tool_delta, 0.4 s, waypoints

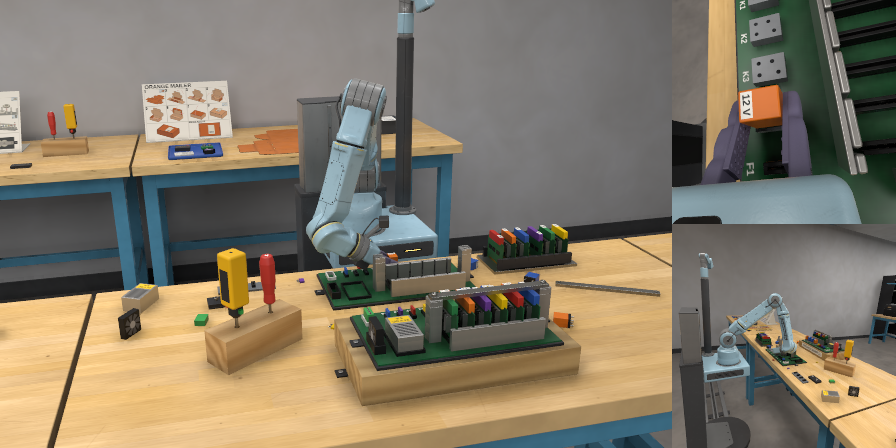R 131 647 1535, 84 50 19, 22 0 -97, 27. Base. Camera 686, -1 33 94, 100 2 0

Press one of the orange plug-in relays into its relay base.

R500500500500499500515
